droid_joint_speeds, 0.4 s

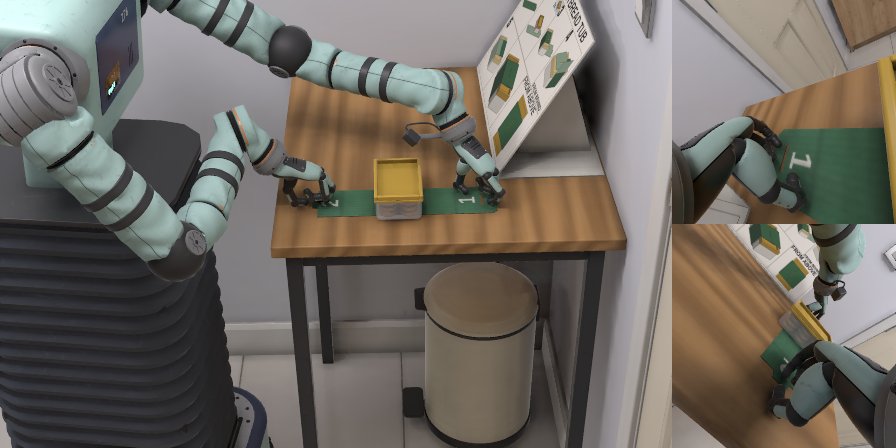R joints 39 5 -70 101 26 -112 110, 363 91 798, 12 1 -99, 98 12 12, 5, tips 15 27 90, 15 52 91, 5 36 63. L joints 54 18 -25 50 60 -62 1, 648 130 799, 1 0 -100, -84 54 -1, 25, tips 13 -13 90, 13 -65 91, 5 -37 63. Torso joints 259. Base. Camera 689 -1441 1868, -15 80 -58, 99 15 -5

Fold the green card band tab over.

[0.08, -0.05, 0.19, -0.18, 0.27, 0.06, -0.18, 0.93, 0.000, -0.002, 0.000, 0.000, 0.000, 0.000, 0.000, 0.000, 0.000, 0.01, 0.00, 0.00, -0.02, 0.00, 0.01, -0.01, 0.68, 0.000, 0.000, 0.000, 0.000, 0.000, 0.000, 0.000, 0.000, 0.000, 0.000, 0.000, 0.000, 0.000]
